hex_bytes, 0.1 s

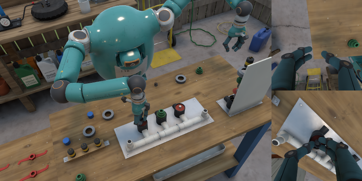R -44 796 547, 1 100 -1, 40 0 92, 9, tips 0 -13 145, 12 13 146, -12 12 147. L 477 756 973, -1 100 0, -97 -1 -24, 24, tips 0 21 145, 12 -20 146, -12 -20 146. Base. Camera 1725, -6 73 68, 100 9 0

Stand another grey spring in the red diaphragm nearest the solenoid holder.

80080381A800800800FFF800800800800800800800800800800800800800800800CEF800800800800800800800800800800800800
